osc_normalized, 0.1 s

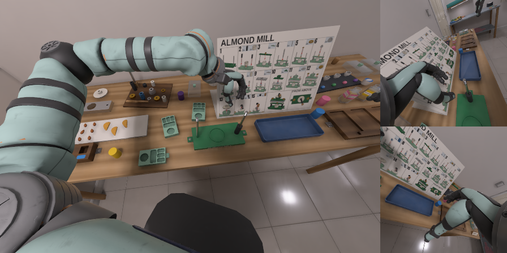R 442 -304 240, 0 0 -100, 100 0 0, 81, tips 13 -10 103, 18 89 104, 3 90 105. L 489 -15 168, -18 -34 -92, -84 54 -4, 33, tips 12 -17 104, 20 -62 106, 5 -62 105. Base. Head 17 46. Camera 172 22 468, 51 21 -84, 29 -96 -6

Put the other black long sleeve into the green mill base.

[0.000, 0.000, 0.000, 0.000, 0.000, 0.000, -1.00, 0.000, 0.000, 0.000, 0.000, 0.000, 0.000, 0.000, 0.000, 0.000, 0.029, 0.122, 0.033, 0.014, 0.004, 0.108, 0.15, 0.000, 0.000, 0.000, 0.000, 0.000, 0.000, 0.000, 0.000, 0.000, 0.000, 0.000, 0.000, 0.000, 0.000]
